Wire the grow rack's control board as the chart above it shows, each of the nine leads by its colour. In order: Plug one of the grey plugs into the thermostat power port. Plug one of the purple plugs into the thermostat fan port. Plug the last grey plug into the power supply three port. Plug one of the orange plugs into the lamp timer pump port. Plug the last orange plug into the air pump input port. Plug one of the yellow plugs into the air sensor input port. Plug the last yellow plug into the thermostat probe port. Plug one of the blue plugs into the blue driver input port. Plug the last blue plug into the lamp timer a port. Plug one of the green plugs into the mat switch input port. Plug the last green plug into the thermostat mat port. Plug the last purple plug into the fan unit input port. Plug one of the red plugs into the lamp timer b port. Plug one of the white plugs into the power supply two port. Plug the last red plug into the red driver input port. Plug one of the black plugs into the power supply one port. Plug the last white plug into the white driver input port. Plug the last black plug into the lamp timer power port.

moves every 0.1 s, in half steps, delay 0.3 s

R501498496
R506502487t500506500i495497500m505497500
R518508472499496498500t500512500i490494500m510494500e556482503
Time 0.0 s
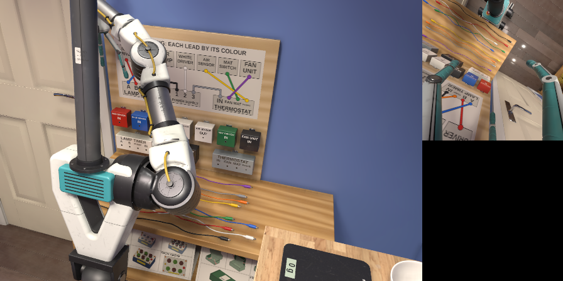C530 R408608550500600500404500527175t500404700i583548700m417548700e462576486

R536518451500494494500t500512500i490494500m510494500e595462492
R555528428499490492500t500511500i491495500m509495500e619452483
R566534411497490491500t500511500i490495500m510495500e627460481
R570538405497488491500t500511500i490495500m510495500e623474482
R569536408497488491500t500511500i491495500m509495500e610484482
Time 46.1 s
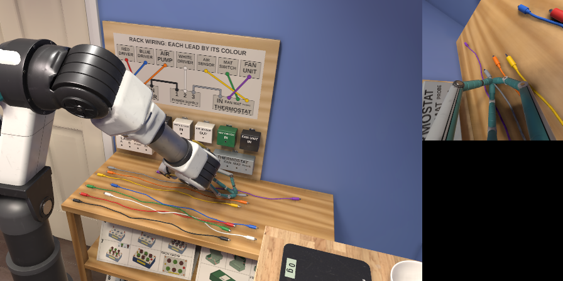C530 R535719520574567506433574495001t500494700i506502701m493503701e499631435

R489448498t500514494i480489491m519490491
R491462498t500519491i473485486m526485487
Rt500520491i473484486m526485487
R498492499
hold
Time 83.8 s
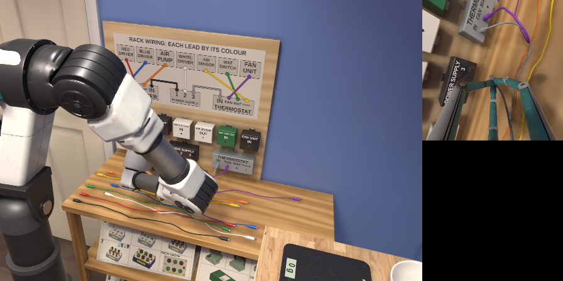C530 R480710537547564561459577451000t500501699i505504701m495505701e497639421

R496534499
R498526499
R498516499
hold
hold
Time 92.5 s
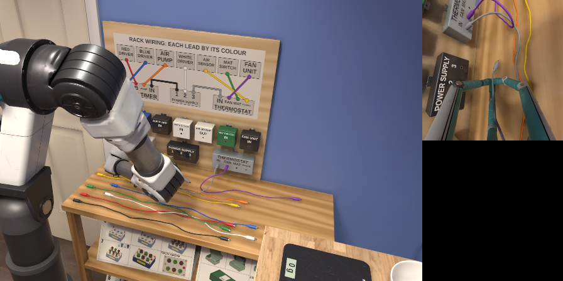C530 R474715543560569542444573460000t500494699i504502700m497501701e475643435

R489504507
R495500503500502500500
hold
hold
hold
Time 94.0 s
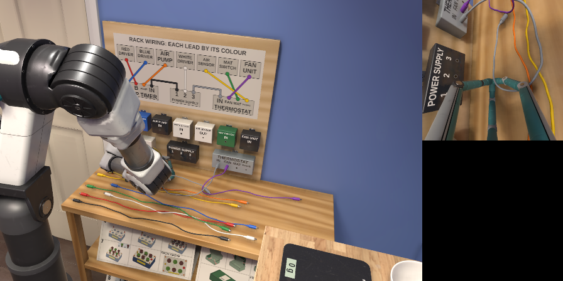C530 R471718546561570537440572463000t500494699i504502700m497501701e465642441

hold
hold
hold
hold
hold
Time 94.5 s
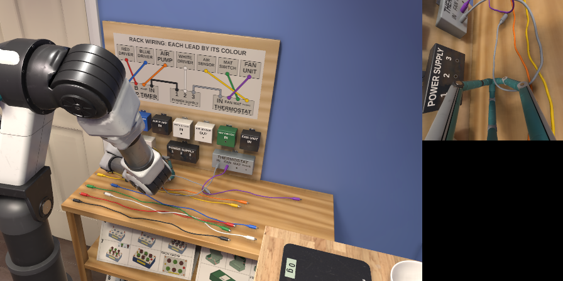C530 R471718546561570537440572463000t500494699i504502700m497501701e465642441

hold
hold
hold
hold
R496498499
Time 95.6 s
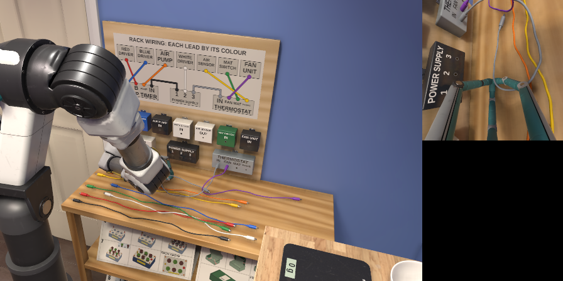C530 R469718546561570537440572464000t500494699i504502700m497501701e464642442

R452496515
R454496515500504502500
R460496513500504502500
R466494512500504502500
R473496508
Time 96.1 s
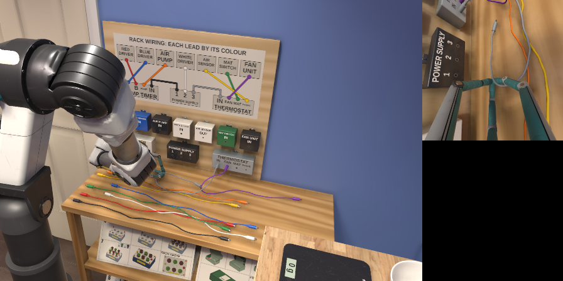C530 R460718549562571534438570465000t500494699i504502700m497501701e454639447

R481498505498502500500
R488498501
hold
hold
R498496499
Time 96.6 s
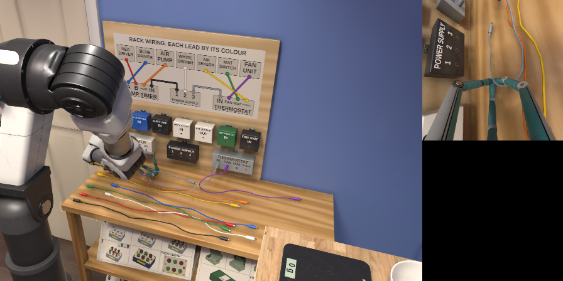C530 R453718552562572533437570466000t500494699i504502700m497501701e447637451

hold
R498496499500500502500i478488489m525487487
R500496498498504509500t500507496i487493492m515493491
R503496497494508518500t500491500i505504498m495504497
R505496495489512525500t500480501i518511500m482512499
R505496495486512528500t500481502i518512501m481512501
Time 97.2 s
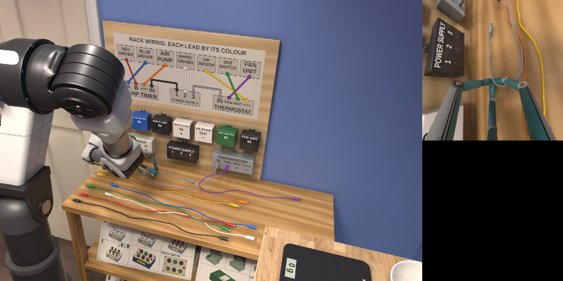C530 R452718552561572532436569466000t500494699i504502700m497501701e446637452

R503496493486512528500t500488501i514508501m485509501
R500496492488510527500i507505501m493505501
R494492491491510523500i505504501m495505500
R489486490493512516500i505504501
R484470492496512509500i504504501
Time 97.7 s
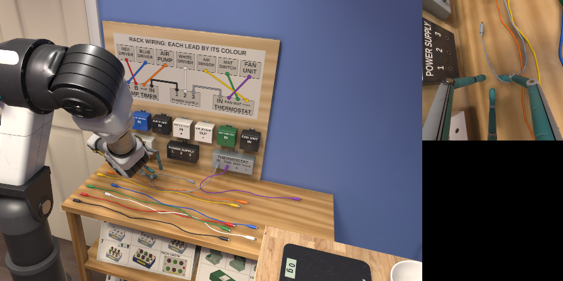C530 R453718551550584522423555467034t500474700i520511699m480510699e450636453

R478452493499512502500i501501500m500501500
R477436491503512493500i498499500m501499500
R484430485505512485500
R510432481505510476500
R536442477506510472500m501499500
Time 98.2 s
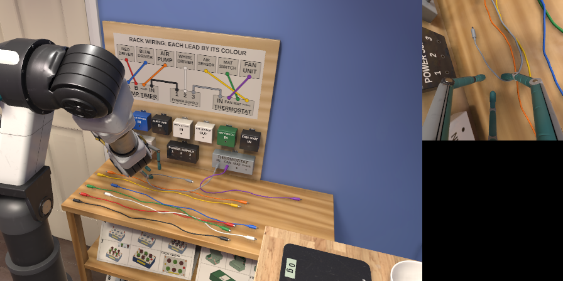C530 R450714549541590515415544472044t500473700i526515700m475515699e451635453

R562456477505516470500
R575472480505524468500
R576488490503530470500
R569502496502530475500
R555508499501526479500
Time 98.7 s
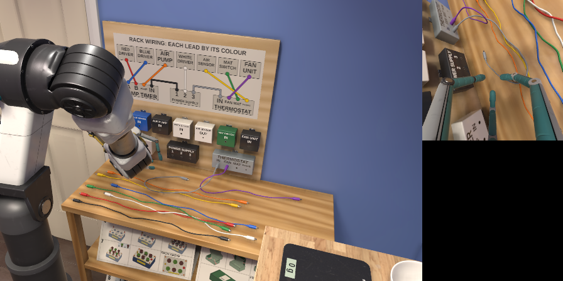C530 R455701545556582514421558481041t500473700i524514700m476514699e451636452

R545508500502522483500
R533504499501516487500
R522502499502512491500
R510500500
R504498499
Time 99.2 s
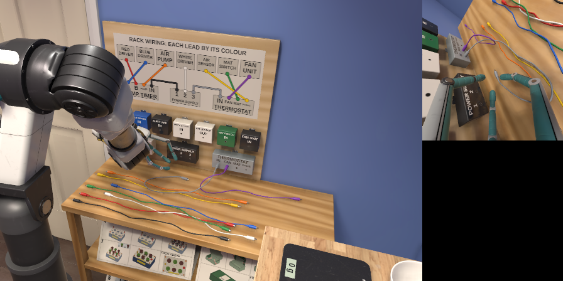C530 R470700543571571503430571496041t500473700i524514700m477513699e448632458

hold
hold
hold
R505524505500496500500t500503500i497498500m502499500
R513552513500490500500t500505500i495497500m504498500
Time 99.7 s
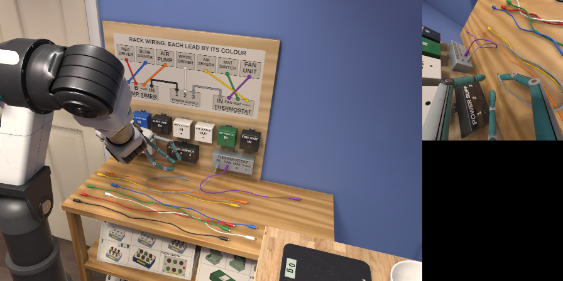C530 R474700543574567499433574502041t500473700i524514700m477513699e447629460

R519576518500486500500t500505500i495497500m504498500
R516578517500484500500t500505500i495497500m504498500
R509560510500488500500t500505500i495497500m504498500e452472522
R503536503t500505500i495497500m504498500e459476518
R499518502500496502500t500505500i495497500m504498500e472482513
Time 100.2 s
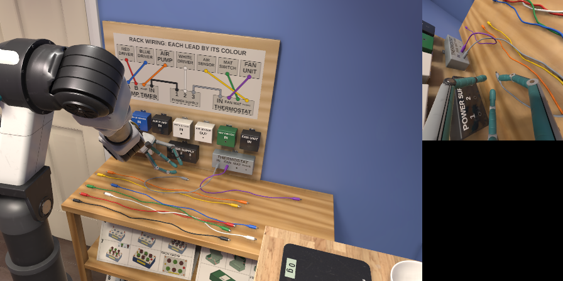C530 R476708545574567502433574499032t500478700i519511700m480512699e443628462

R498514500500496502500t500505500i495497500m504498500e483486508
R500510500t500505500i495497500m504498500e493490506
R504506499t500505500i495497500m503497500e503494505
Rt500505500i495497500m503498501e511498504
R501502496t500505500i495497500m503499501
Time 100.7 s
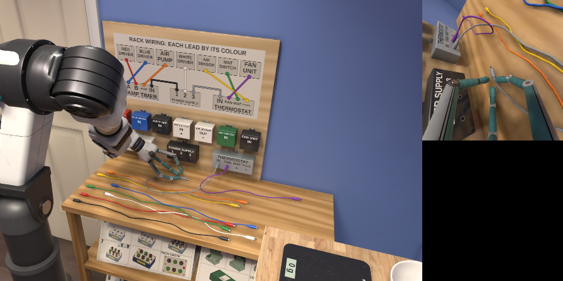C530 R477718548574567506433574494017t500486700i512507700m486509699e435623465

Rt500505500i495497500m504499501
Rt500505500i495497500m505499500
Rt500506500i494497500m506499500
Rt500507499i494497499m506499500
R501500494t500508499m507499500e513500503
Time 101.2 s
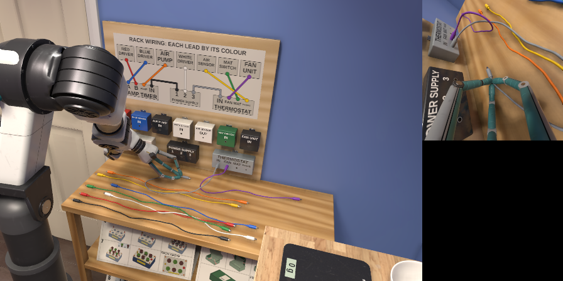C530 R478719548574567507433574494002t500493700i505502700m491503699e436622466

R500500490m508498499e533506502
R499494488m509497498e558512501
R495486481t500509496i491496496m509497496e579520496
R492476475t500515494i484492493m515494493
R486462466t500515494i483490492m516492493
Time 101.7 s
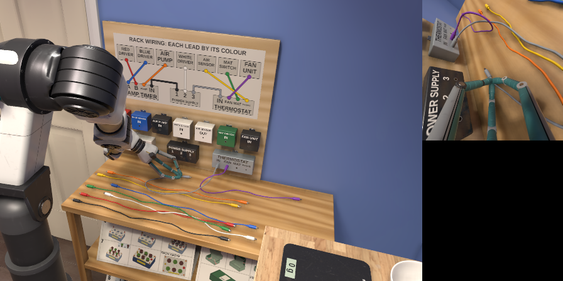C530 R478719548574567507433574494000t500494702i505502702m492502701e438622466

R483450461t500515494i482489491m517490492
R479444464t500516494i480488491m518490492
R481448470t500517493i479487490m520489491
R485464481500502498500i478486489m521488490
Rt500518492i477485488m522487489
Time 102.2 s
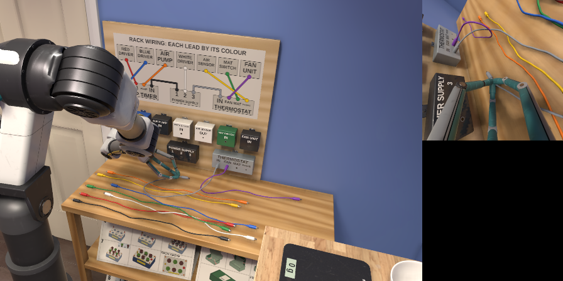C530 R476714543574567507433574494000t500497701i504503701m494503701e458627463

Rt500519491i475484487m524486488
Rt500520491i474484486m525486487
hold
hold
hold
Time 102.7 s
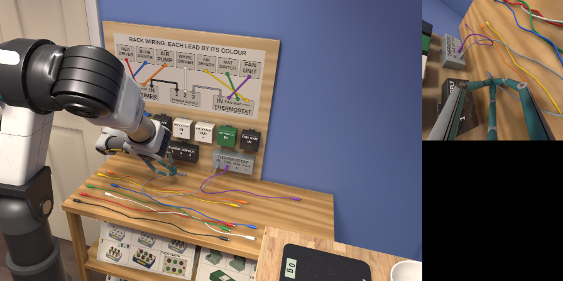C530 R473708539574567506433574494000t500498700i504504701m494504701e464627461

R500490492501490498500t500523490i470481484m529483485
R501480485501480498500t500525489i467480482m531482483
R502472475503464495500t500526488i466479480m533481482
R505464470505454495500t500527487i465478479m534480481
R509468467506446492500t500528486i464478478m535479480
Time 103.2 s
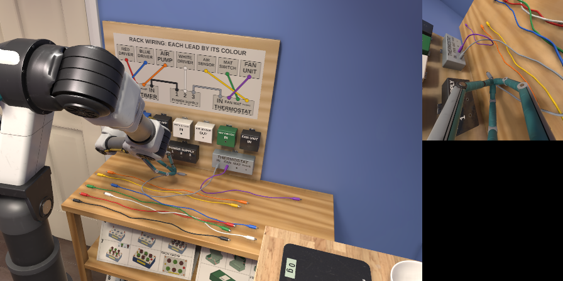C530 R473707539574567507434574494000t500498700i504504701m494504701e465627461

R512470471508444492500i463477477m536479479
R514478474506444492500t500529486i462476476m537478478
R517484477506444492500t500530485i460475475m538477477
R522488480506444490500t500531485i459475474m540477476e600460454
R523492482506442492500t500531484i459474473m540476475
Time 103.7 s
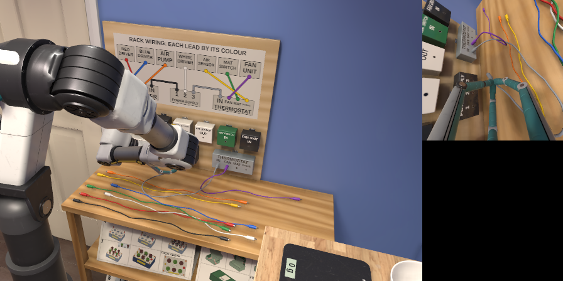C530 R475701535569563535442578475000t500499699i504504701m494504701e487628451

R525492484506442492500
R523494486506442492500
R525496492506446492500
R524502498506448492500
R525510511507454494500
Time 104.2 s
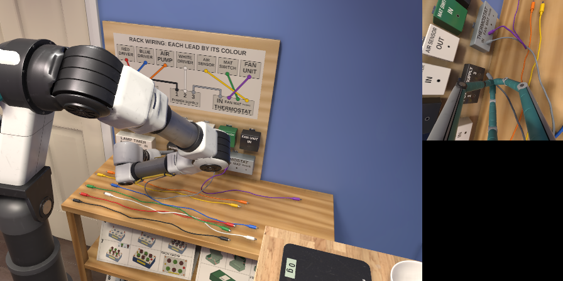C530 R479698533551557564462582458000t500500699i504504701m494504701e509620440

R523516517505460495500
R520518522503470497500
R516518523501478498500
R510512516
R504504507500494500500
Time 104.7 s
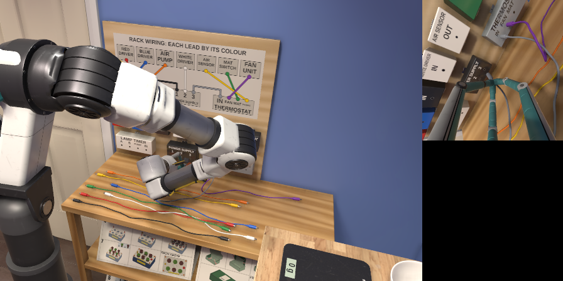C530 R483699535527551582484586452000t500500699i504505701m494504701e522611431

hold
hold
hold
hold
hold
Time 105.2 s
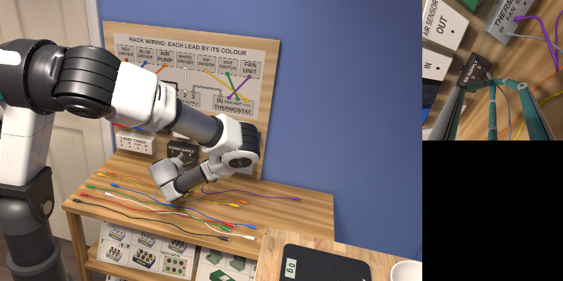C530 R485702539519550584489586451000t500500699i504505701m494503701e523609431

R496496501
hold
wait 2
R499494506498498500500
R503492514
R505490519498498500500
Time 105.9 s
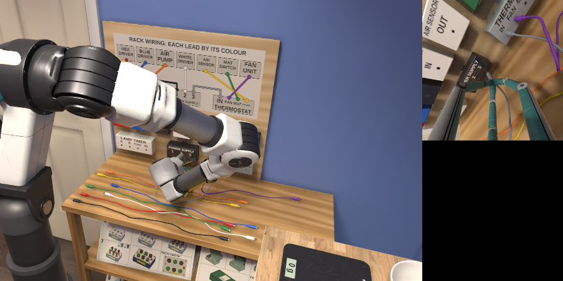C530 R484702539519550584489586451000t500500699i504505701m494503701e523609431

R505492519498498500500
R504494518
R503496514
hold
hold
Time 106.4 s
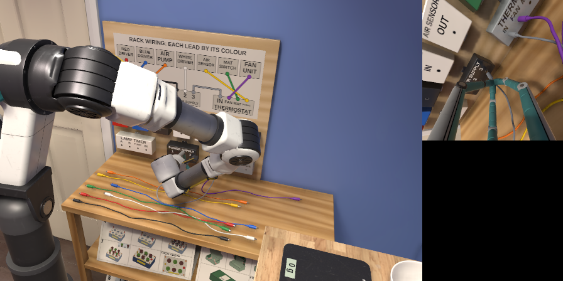C530 R485701542517552584489586450000t500500699i504505701m494503701e524608432

hold
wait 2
R501494506e502492508
R502492510
R503492512
Rm540476475
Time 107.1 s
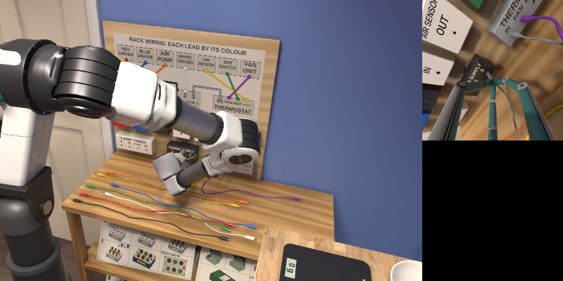C530 R486701544517552584490585449000t500500699i504505701m494504701e523608433

hold
hold
hold
R502496510
R503494514
R505492519
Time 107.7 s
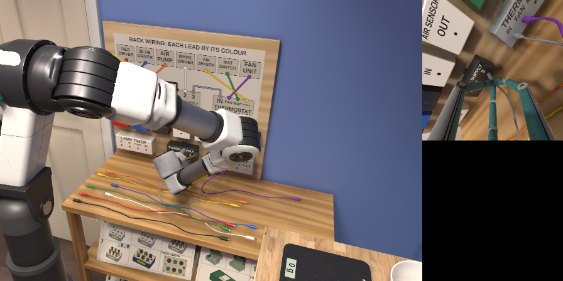C530 R486700544517552584489585449000t500500699i504505701m494504700e524607434

R505490521
R507490523
R510492524
R510492524
hold
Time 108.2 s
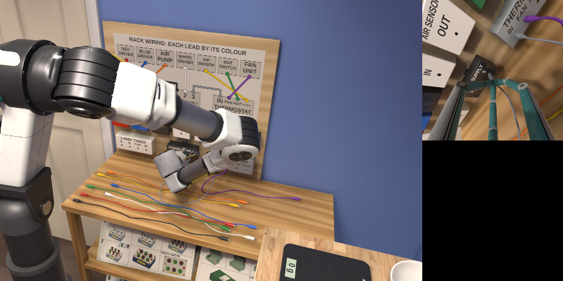C530 R486700546516553583489585448000t500501698i503506701m494505700e523607435

Rt500527487i462473475m538476477
Rt500528486i460472474m539475476
Ri459472473m540474475
Rm540474475
Rt500528486
hold
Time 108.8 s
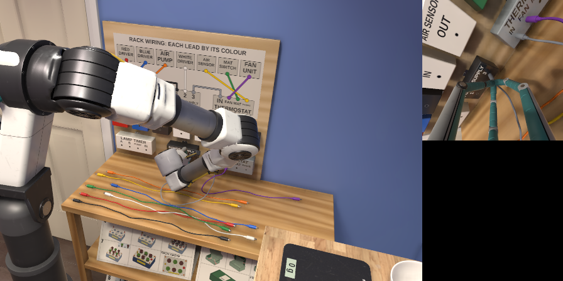C530 R487700547516553583489585448000t500502698i503507701m494506701e523606435

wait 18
Ri460471473
hold
hold
R505494511t500518490i469477480m530479482
R504494507t500495498i494491492m507493494
R501492504t500475501i516503497m486505499
R500492498t500473503i521507499m482508501
R497490486i521510501m479508502
R491488471i510505501m491505501
R486476458t500498500i502501501m498501500
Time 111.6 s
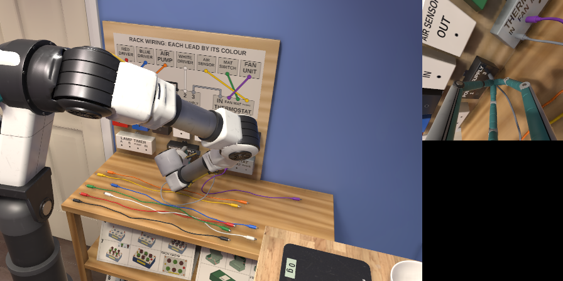C530 R487700547516553583489585448000t500498697i504506699m494506698e523607435

R482466449
R476452434i499500500
R474440424500498500500
R462450441498488499500
R447470473495472497500e520472487
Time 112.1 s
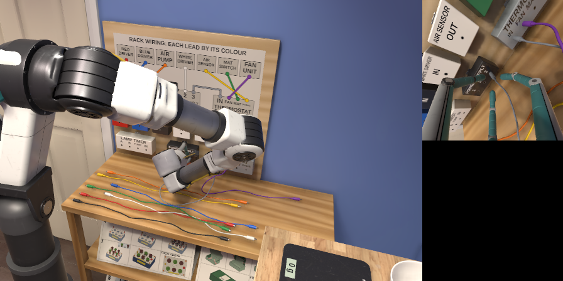C530 R486697543517552584490585449042t500473700i525514700m476514700e526605432

R429490504493456497500e512472506
R418498517492446500500e509470514
R408502519492440502500
R402502519493438506500
R398502522493436506500
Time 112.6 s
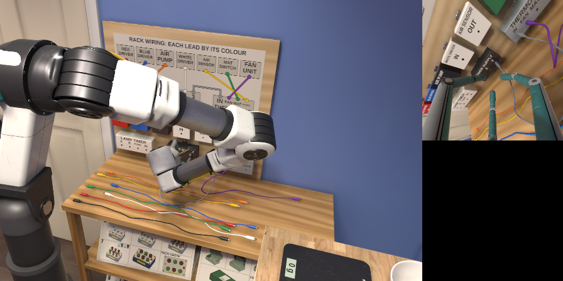C530 R476688532506554584498584446042t500473700i524513699m476514699e531600427

R397502524493436504500
R395504525492436500500
R393506525493438496500
R395514525492442492500
R395520527494450491500
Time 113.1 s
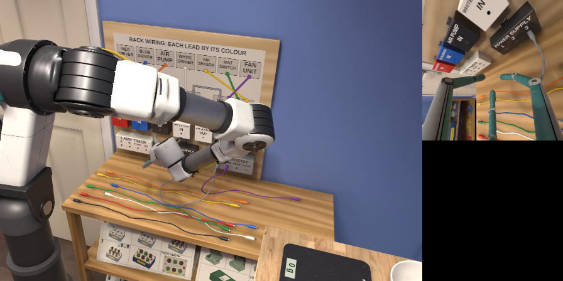C530 R452690536468558575521582446042t500473700i524514699m476514699e530597432

R408532521494462491500
R424540516494474493500
R447536510494484493500
R467526508497492495500
R482514504499496496500
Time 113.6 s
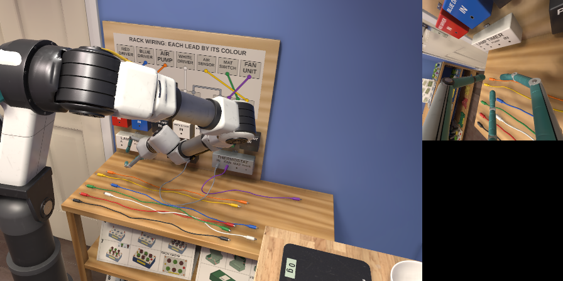C530 R428694540444563553546577456042t500473700i524514699m476514699e520601445

hold
hold
hold
R482524519t500503500i499499500m501499500
R465550537500498500500t500506500i496498500m504498500
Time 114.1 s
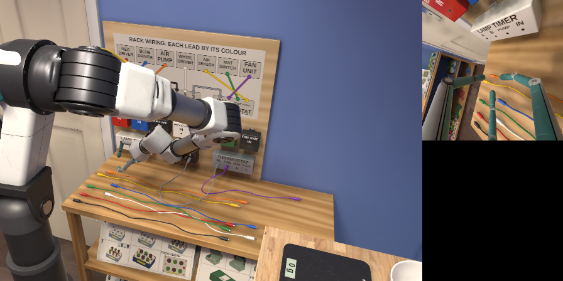C530 R421701542442567547552575458042t500473700i524514699m476514699e513605451

R453574546
R459578543500498498500t500506500i496498500m504498500
R469568528500498498500t500506500i496498500m504498500
R483550514t500506500i496498500m504498500
R492530502t500506500i496498500m504498500
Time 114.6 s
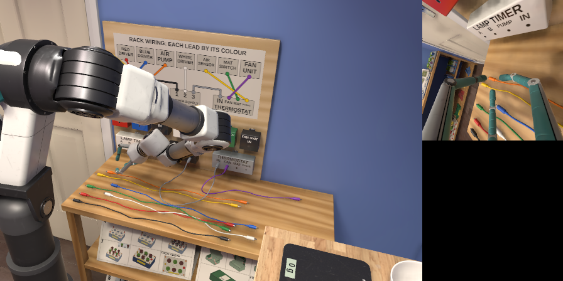C530 R417708547442567546552575458034t500478700i521512699m479512699e505613452

Rt500506500i496498500m504497500
R497506495t500506499i496499500m504499500
R497504495t500506500i496499501m504499501
R496502493t500505500i496500501m504500501
R496500493t500504501i496500501m504500501
